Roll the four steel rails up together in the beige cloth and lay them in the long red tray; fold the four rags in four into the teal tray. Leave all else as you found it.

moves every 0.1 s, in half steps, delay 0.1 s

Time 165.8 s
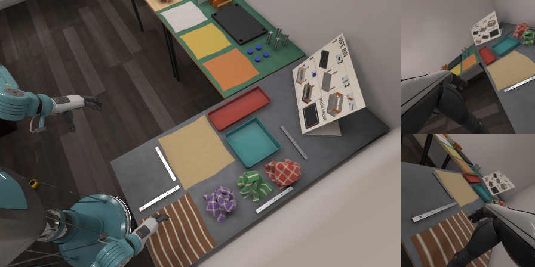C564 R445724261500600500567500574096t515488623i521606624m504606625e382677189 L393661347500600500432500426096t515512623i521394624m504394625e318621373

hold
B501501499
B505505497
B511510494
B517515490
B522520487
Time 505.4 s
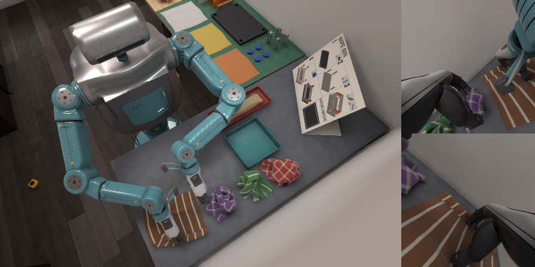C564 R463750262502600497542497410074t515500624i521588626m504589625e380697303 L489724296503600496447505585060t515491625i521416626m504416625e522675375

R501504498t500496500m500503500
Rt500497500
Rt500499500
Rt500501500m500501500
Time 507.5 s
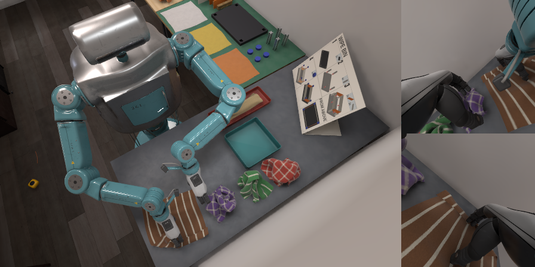C564 R464750262502600498542497409081t515499625i521595626m504595625e381697303 L489724296503600496447505585060t515491625i521416626m504416625e522675375

Ri500503500m500505500
R498504499t500489497i500506499m500509500
R499504497
Rt500493497i500507497m500510499
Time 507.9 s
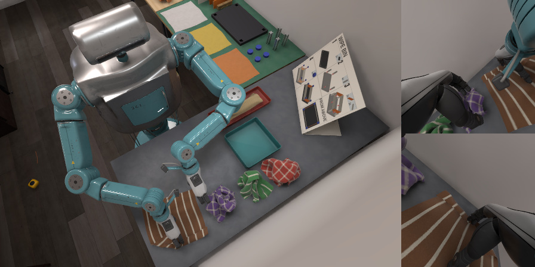C564 R464750261501600498542498409096t515487622i521603625m504603625e381697303 L489724296503600496447505585060t515491625i521416626m504416625e522675375

R501504498502500501500t500499500i500503499m500508499
Rt500502501
Rt500504502
hold
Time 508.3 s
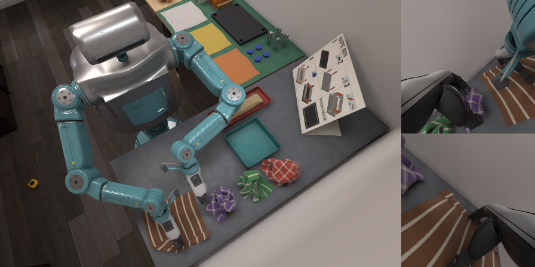C564 R464751261501600498542498409096t515486622i521607624m504611624e382697303 L489724296503600496447505585060t515491625i521416626m504416625e522675375

Rm501499501
Rt500503501m501498501
Rm500497501
R499498502t500504501i500497501m500493500 L499502497
R496486502t500507502i500496502m500494501 L497504489e493494493
R492476502t500517504i499488503m500490501 L496508481t500501500i500499500m500499500
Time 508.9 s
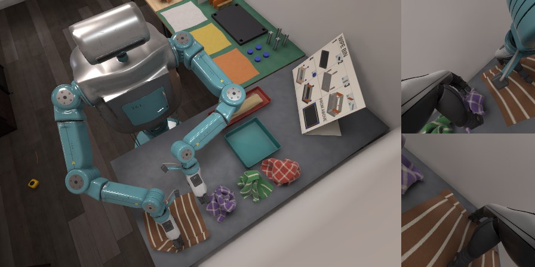C564 R464750261501600499542498409096t515490623i521605625m504607625e381696302 L488724295503600496447505585060t515491625i521416626m504416625e521674374

R485474498t500527504i499482504m500488501 L496510476
R479482496t500520503i499487502m500491500 L497514475499502502500t500502500i500498500m500498500
R471488494498500499500t500492498i501509498m500500499e469490493 L500516474501504503500
R466494493t500486497i501509497m500499500e465490492 L499518476502506501500t500502500i500498500m500498500
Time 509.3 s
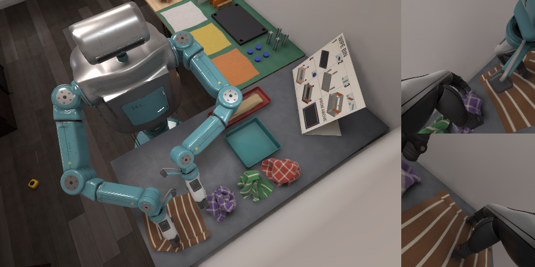C564 R461746261501600499542498409064t515511628i520586629m504595626e378695301 L488726291503600496448505585062t515491625i521415626m504415625e519675372

R465494492498498499500i501505497m500497500 L497518475500506500500
R465496492t500499498i500496498m500495500 L497520475500504500500t500502500i500498500m500498500
R465496492t500501499i500495499m500496500 L500520474502504501500
R466496493498500499500t500505500m500495500 L500518474502506501500t500503500i500498500m500498500
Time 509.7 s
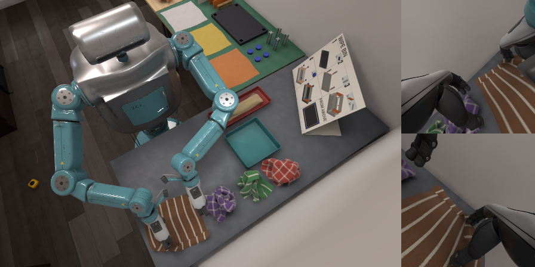C564 R453745260502600497543497410079t515499625i521592626m504593626e370694300 L487730285502600497451504587065t515493625i521413626m504413625e515676370

R466496493t500504500i500496500m500495500 L500518474502506501500
R465498492t500508500i500496500m500495500 L499520476500504500500t500503500i500498500m500498500
R468498492500498500500t500509500i500496500m500495500 L499520476500504500500
R472500492498498499500t500510500i500496500m500495500 L499520476500504500500
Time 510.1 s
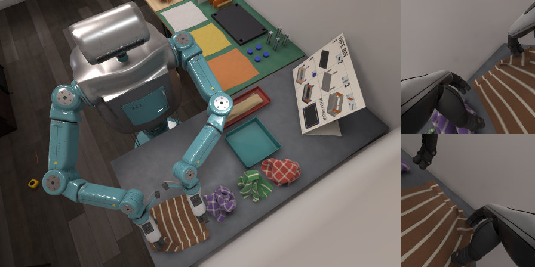C564 R445744258502600496543496410066t515506625i521586626m504587626e361693301 L487735279501600498455502589071t515496625i521411626m504411625e508679367

R478506493t500504500i500496500m500495500 L498522477
R487510494t500503500i500495500m500495500 L496526481
R492514495t500503500i500495500m500495500 L494530482500502500500
R493514496i500495500m500495500 L496528483
